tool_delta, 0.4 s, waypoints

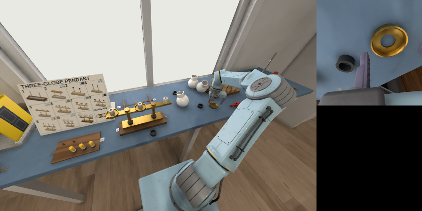R 388 523 601, 0 100 0, 96 0 -28, 71. Base. Camera 1430, 0 69 72, 100 0 0

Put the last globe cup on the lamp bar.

R499504533500500500500 B500500500
